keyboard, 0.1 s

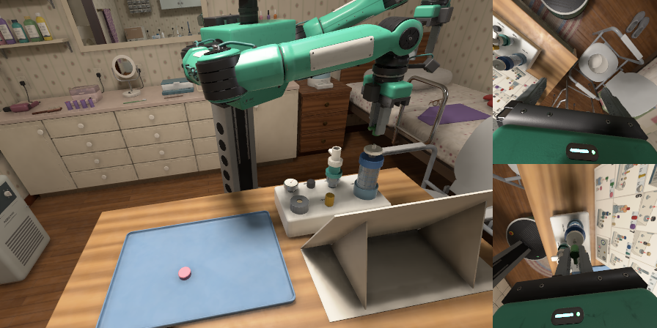R 307 292 597, 0 100 1, 20 1 -98, 17. L 508 165 825, 0 100 0, 78 0 62, 110. Base. Camera 579, -4 53 85, 100 8 0

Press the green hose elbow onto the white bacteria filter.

R> f3 x10
